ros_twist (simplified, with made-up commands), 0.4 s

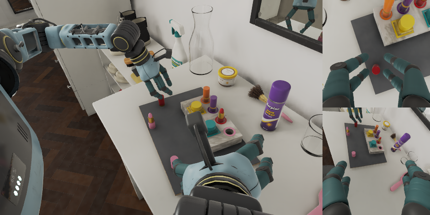R 424 -110 252, 39 64 -67, 92 -23 32, 112, tips 19 -66 131, 19 66 131, -19 66 131, -19 -66 131. L 455 308 78, 39 -13 -91, -32 -95 0, 29, tips 19 22 131, 19 -22 131, -19 -22 131, -19 22 131. Camera 305 -282 572, 16 71 -69, 95 -31 -10

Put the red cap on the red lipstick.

right_twist: {linear: {x: 0.000, y: 0.000, z: 0.000}, angular: {x: 0.00, y: 0.00, z: 0.00}}
right_gripper: {position: 0.112}
right_thumb: {thumb_x: 0.000, thumb_y: 0.000, thumb_z: 0.000}
right_index: {index_x: 0.000, index_y: 0.000, index_z: 0.000}
right_middle: {middle_x: 0.000, middle_y: 0.000, middle_z: 0.000}
right_ring: {ring_x: 0.000, ring_y: 0.000, ring_z: 0.000}
left_twist: {linear: {x: -0.001, y: 0.003, z: -0.036}, angular: {x: 0.00, y: 0.00, z: 0.00}}
left_gripper: {position: 0.029}
left_thumb: {thumb_x: 0.000, thumb_y: 0.000, thumb_z: 0.000}
left_index: {index_x: 0.000, index_y: 0.000, index_z: 0.000}
left_middle: {middle_x: 0.000, middle_y: 0.000, middle_z: 0.000}
left_ring: {ring_x: 0.000, ring_y: 0.000, ring_z: 0.000}
